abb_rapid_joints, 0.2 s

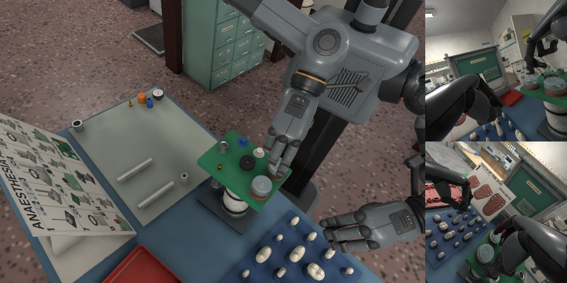R joints 118 59 -85 129 83 -75 91, 472 31 280, -1 0 -100, 99 14 -1, 59, tips 16 3 124, 28 91 126, 6 66 116, -13 41 66. L joints 11 43 7 135 66 -68 22, 529 177 235, 23 -53 -82, -84 32 -44, 0, tips 15 -38 123, 24 -49 124, 6 -50 124, -13 -51 121. Torso joints 610. Base. Camera 849 101 723, -53 -35 -77, -62 78 7
T_ROB_R: MoveAbsJ [117.7,58.8,-85.3,129.3,83.1,-74.8,91.4], vmax, fine, tool0;
T_ROB_R: g_MoveTo 58.7;
T_ROB_R: Set_thumb [16.3,3.4,124.2];
T_ROB_R: Set_index [27.6,91.0,126.0];
T_ROB_R: Set_middle [5.6,66.1,115.8];
T_ROB_R: Set_ring [-13.1,40.5,66.2];
T_ROB_L: MoveAbsJ [11.4,42.6,7.4,135.5,66.0,-67.8,22.3], vmax, fine, tool0;
T_ROB_L: g_MoveTo 0.0;
T_ROB_L: Set_thumb [15.4,-38.3,122.6];
T_ROB_L: Set_index [23.6,-48.9,124.3];
T_ROB_L: Set_middle [5.6,-50.1,124.0];
T_ROB_L: Set_ring [-13.0,-51.5,121.0];
Set_torso [609.9];
Set_base [0.0,0.0,0.0];

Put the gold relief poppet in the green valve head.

T_ROB_R: g_MoveTo 68.7;
T_ROB_R: Set_thumb [16.3,-12.6,121.2];
T_ROB_R: Set_index [29.1,103.9,124.6];
T_ROB_R: Set_middle [5.6,44.1,75.8];
T_ROB_R: Set_ring [-13.3,40.5,66.3];
T_ROB_L: Set_thumb [15.8,-41.2,122.4];
T_ROB_L: Set_index [23.6,-51.7,124.3];
T_ROB_L: Set_middle [5.6,-49.9,123.3];
T_ROB_L: Set_ring [-13.5,-52.1,121.1];
